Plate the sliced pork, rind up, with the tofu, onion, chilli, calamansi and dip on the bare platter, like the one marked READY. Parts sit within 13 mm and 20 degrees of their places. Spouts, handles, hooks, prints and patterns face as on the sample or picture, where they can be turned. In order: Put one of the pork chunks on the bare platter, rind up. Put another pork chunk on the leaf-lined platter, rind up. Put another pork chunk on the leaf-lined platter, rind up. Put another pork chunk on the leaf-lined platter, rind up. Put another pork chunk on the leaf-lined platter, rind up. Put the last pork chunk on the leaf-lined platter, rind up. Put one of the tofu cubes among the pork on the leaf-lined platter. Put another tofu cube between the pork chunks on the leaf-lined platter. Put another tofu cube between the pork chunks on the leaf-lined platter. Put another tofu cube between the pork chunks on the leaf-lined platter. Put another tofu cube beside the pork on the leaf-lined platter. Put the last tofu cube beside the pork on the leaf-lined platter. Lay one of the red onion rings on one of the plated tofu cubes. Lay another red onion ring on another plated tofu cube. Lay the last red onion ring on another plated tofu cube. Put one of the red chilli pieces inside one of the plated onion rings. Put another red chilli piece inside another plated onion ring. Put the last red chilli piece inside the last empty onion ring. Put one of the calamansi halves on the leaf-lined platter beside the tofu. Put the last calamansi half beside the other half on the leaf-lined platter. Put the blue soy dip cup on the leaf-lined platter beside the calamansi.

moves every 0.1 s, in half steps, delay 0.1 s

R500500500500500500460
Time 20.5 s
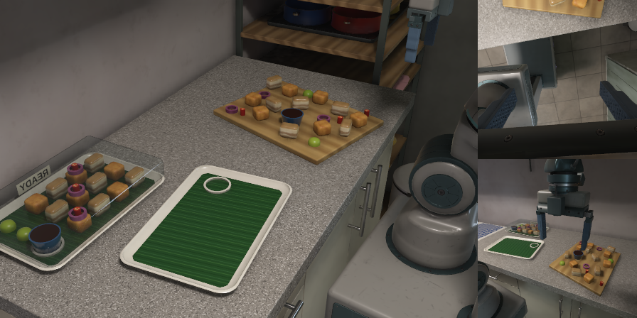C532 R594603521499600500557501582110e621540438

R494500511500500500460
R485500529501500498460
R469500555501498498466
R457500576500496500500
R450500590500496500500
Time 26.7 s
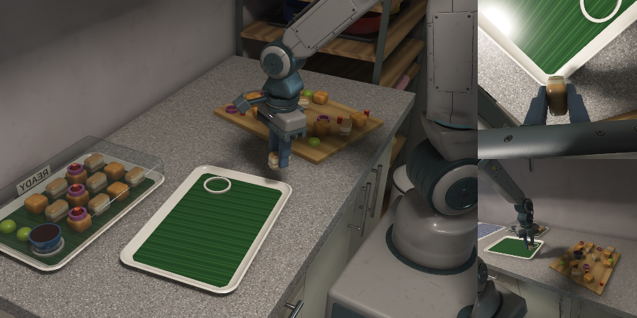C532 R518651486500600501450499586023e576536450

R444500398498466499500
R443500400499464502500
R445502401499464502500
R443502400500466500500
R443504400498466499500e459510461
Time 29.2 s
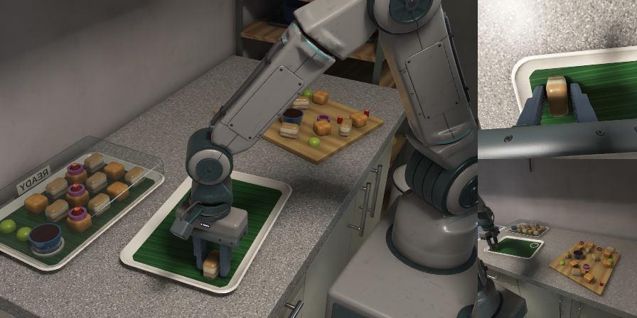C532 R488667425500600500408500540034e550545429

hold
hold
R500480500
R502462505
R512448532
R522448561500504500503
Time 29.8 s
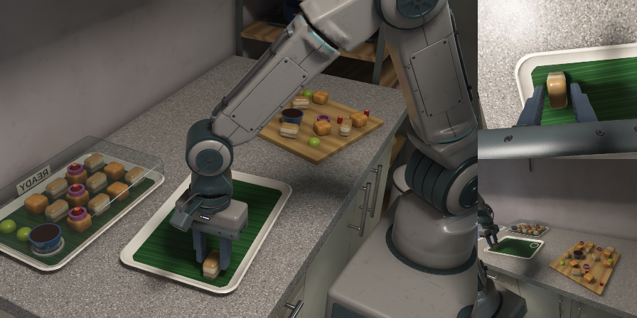C532 R488662426500600500408500540034e552544430

R530460588500512500500
R535474600500518500500
R536486605501522498500e530488528
R537492607501524498500
R536496605500526500500
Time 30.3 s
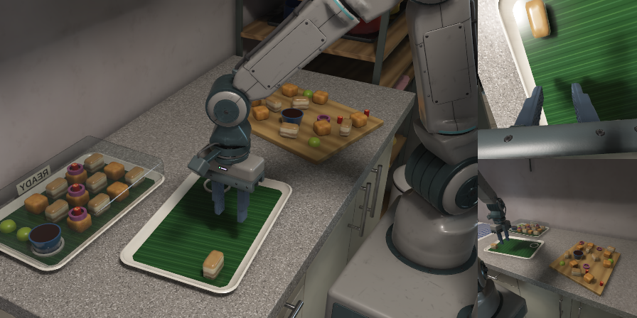C532 R496654450500600500415500552037e563539439

R535498607502528501500
R537498607502528501500
R537500607501526498500
R535500607501526498500
R535500607500526500500
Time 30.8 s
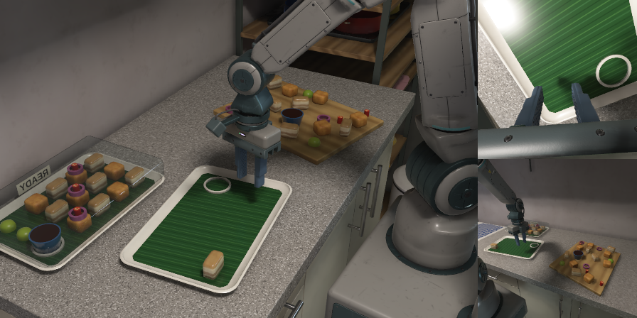C532 R506653477500600500430500571037e566538446

R536500605502526501500
R537500607502526501500
R535500607501526498500e469510521
R535500607501526498500e461514524
R534500604500526500500e461516530
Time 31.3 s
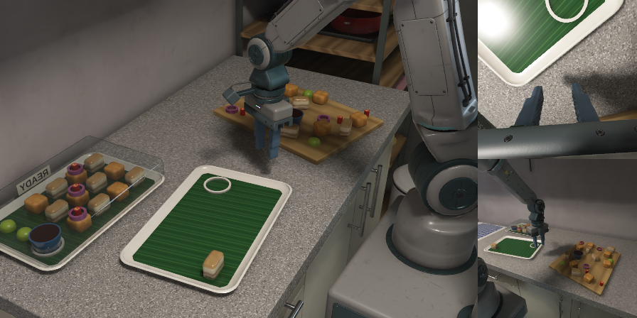C532 R515653505500600500448500585037e561539453

R536500605500528500500
R537500607500526500500
R535500607502526501500
R535500607502526501500
R536498605503526499500
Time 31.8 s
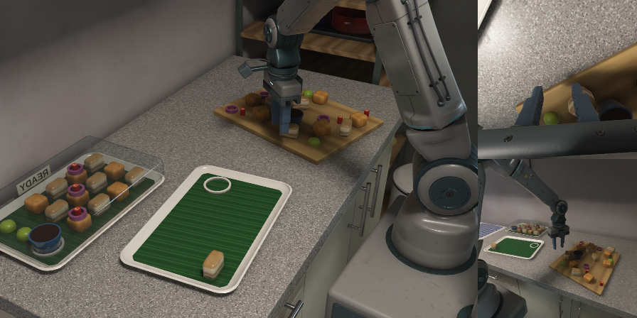C532 R524653532500600500470500595037e552544463

R536500605501528498500e465536562
R536500605500528500500e466540564
R537500607500526500500
R535500607502524501500
R536502605502520501500
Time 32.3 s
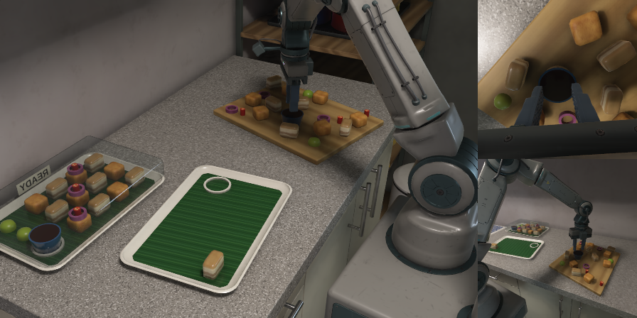C532 R533653560500600499493501600037e544554480

R532504597502516501500
R527506578
R519508554500504500500
R509504527
hold
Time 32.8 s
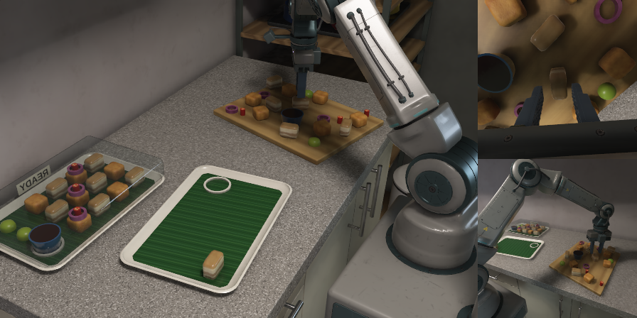C532 R540655580500600499503501600037e543564497

hold
hold
R499512497e491504497
R498526495500500500497
R498538495
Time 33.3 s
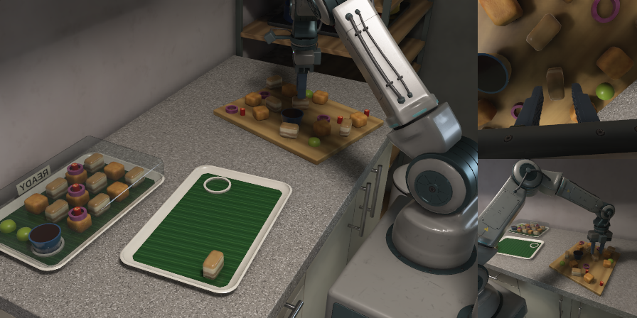C532 R540656580500600500503500600037e543565498

R501540498500498500497
R503532499
R500520500500500500497
R500508500
hold
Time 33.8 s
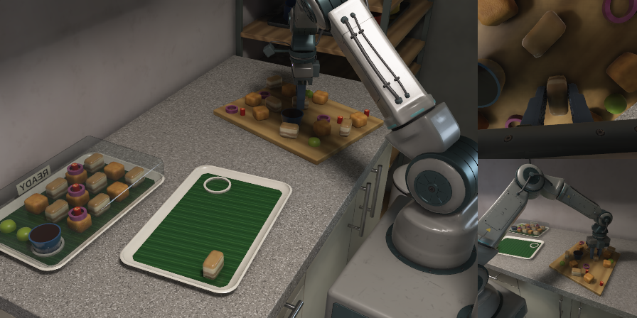C532 R540664579500600500502500600028e541568500

R500500500
R500500500500500500497
hold
R500500500500500500497
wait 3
R500478500
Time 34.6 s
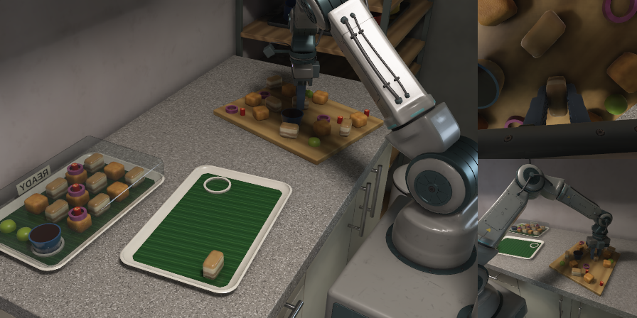C532 R540664579500600500502500600024e541568500

R498458495
R486440475502498501500
R472440449500496500500e498460442
R456456422500490500500
R449482407500484500500
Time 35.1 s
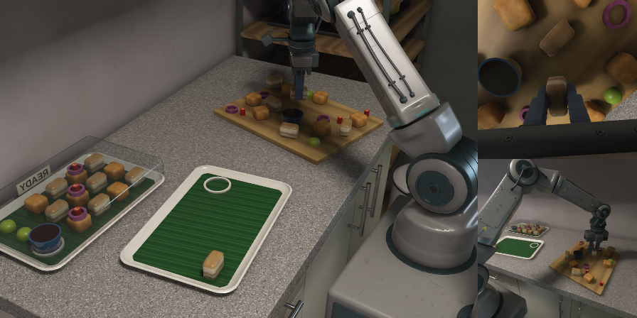C532 R537654575500600500501500600023e542562493

R445496401500478500500
R445500401498474499500
R444500398498472499500e506470432
R446500399500474500500
R446500399500474500500
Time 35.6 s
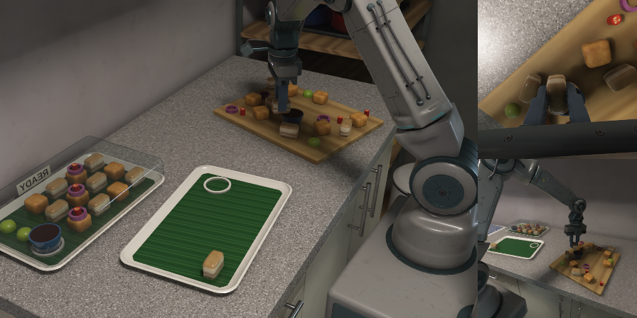C532 R523651550500600500482500598023e544552474

R445500401500474500500
R444500403498474499500
R445500401498474499500
R446500399500474500500e511486453
R446500399500474500500e510488455
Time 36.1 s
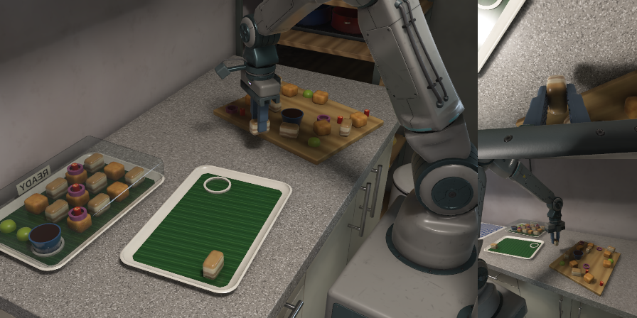C532 R509651524500600500459500591023e548546460

R444500398500472500500e508492460
R445500401500472500500e507496464
R445500401500474500500
R443500400498474499500
R443500400497474501500
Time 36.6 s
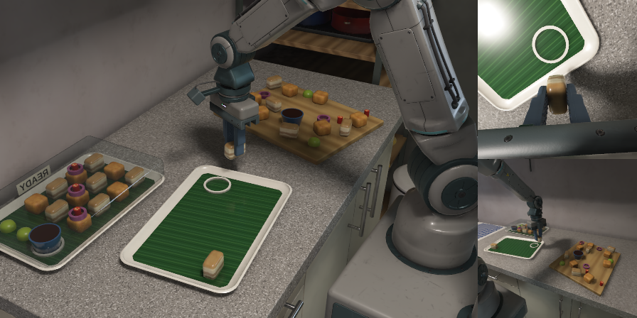C532 R495651498500600501439499579023e550544449

R445500401499474502500
R446500399500474500500
R446502399500474500500e482510463
R443504400500474500500
R445506401500474500500
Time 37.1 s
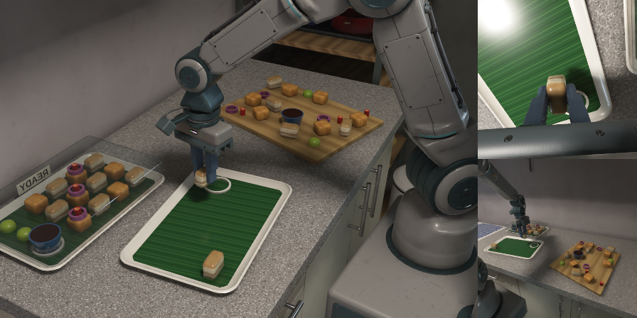C532 R480652472500600501422500563023e548545441

R445508401500474500500
R444514403497474501500
R446522403497478501500
R452528412500484500500e463532461
R466534436500492500500e466530464
